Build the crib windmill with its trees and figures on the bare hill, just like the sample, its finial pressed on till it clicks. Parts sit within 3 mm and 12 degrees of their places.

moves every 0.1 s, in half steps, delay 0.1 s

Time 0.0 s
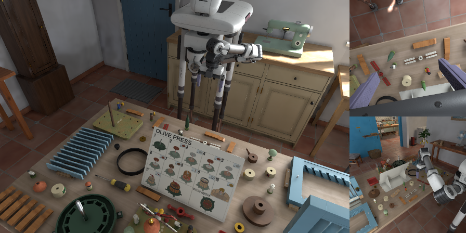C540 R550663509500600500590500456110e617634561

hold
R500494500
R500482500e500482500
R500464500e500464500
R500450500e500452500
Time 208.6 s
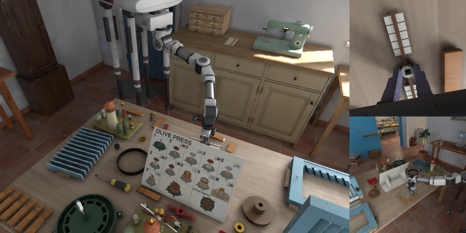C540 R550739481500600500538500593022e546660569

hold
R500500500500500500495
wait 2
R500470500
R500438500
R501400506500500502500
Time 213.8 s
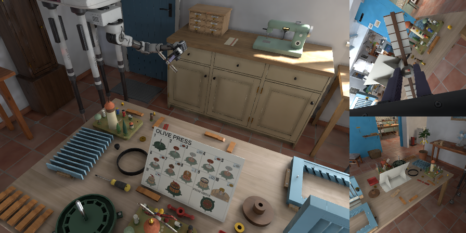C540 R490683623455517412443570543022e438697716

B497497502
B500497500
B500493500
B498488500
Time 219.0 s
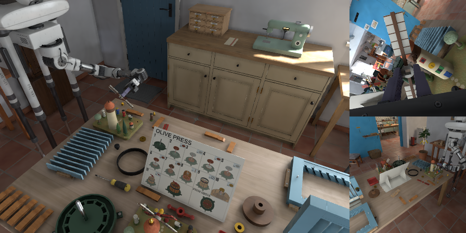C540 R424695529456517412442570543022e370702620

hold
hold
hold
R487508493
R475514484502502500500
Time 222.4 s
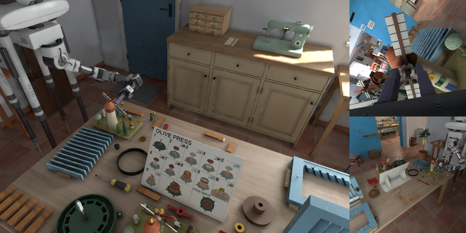C540 R417699521454519413443569545030e368705618

R538494549511500493500
R543500536521500488500
R546504524529500485500
R549508514535500483500e550430516
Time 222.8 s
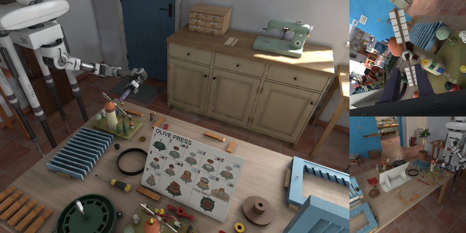C540 R425698529456532416448566554027e374696621

R556512515538498479500e551422514
R570518520550498474500
R584522525561498469500
R595526528567498464500
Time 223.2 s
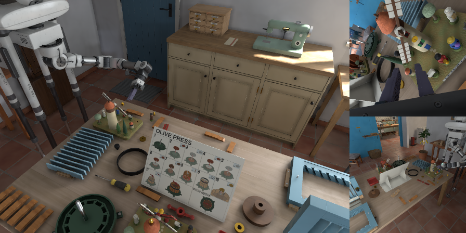C540 R439702533465566433458553574027e386678622

R599532531569498464500
R601540533569498464500
R599548535569500464500
R591566534563500466500
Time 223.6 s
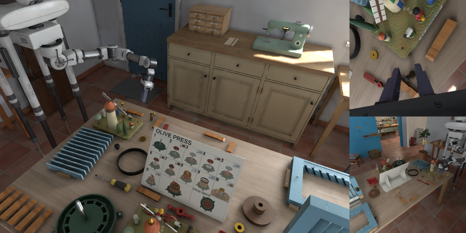C540 R460709540486595472467522592027e400659615

R577580529554498471500
R550580520536498481500
R525566510519498490500
R506542503
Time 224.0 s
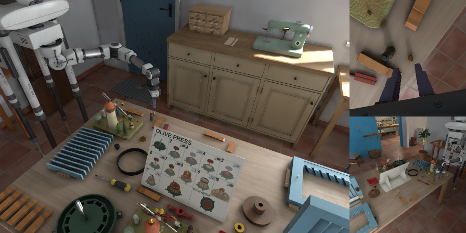C540 R471723544499600499468500595027e406656606

hold
hold
hold
R498526502
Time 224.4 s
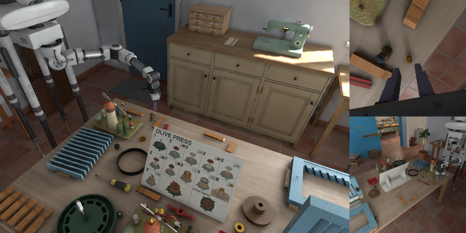C540 R471725544500600500468500595027e406657606

R496552504
R496562504
R498550502
R500528500
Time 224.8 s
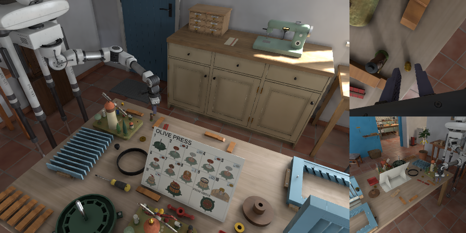C540 R471735545500600500468500595027e405662605

hold
hold
R500498500500500500473
hold
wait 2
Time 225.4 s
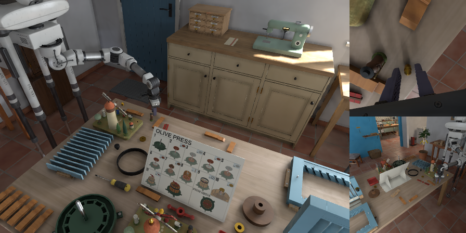C540 R471737545500600500468500595023e405662605

hold
hold
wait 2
R500474500
R500442500
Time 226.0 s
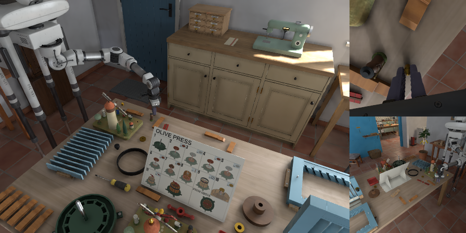C540 R471737545500600500468500595011e405661605

R500406502
R498388500500502500500
R496376496
R489374493500504500500
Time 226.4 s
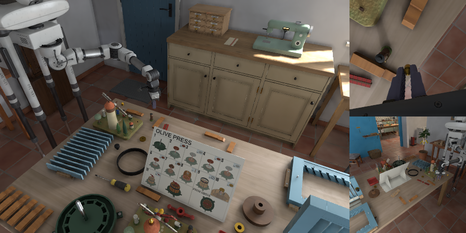C540 R471717545500600500468500595011e405650607

R477378488500506500500
R462384481500510500500e494450505
R445394469500514500500e492454505
R430406458500518502500
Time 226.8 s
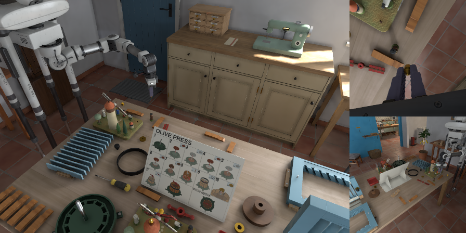C540 R465693542501600500473500596011e404639609

R415424451500522502500
R405442446500524500500
R398464441500526500500
R392478437500526502500
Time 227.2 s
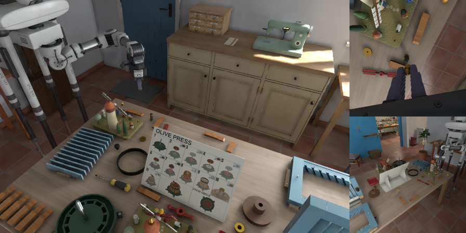C540 R448678532501600500488500599011e402632609

R390492435500528502500
R390498435500528500500
R394502437500526500500
R401500442500524502500
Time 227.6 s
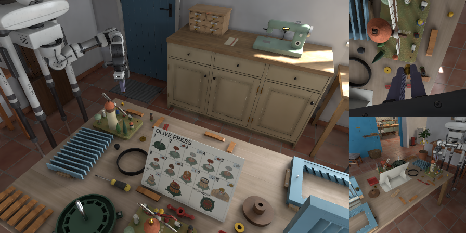C540 R425676519501600500508500600011e405630605

R420500453500520502500
R443500467500516502500
R470500483
hold
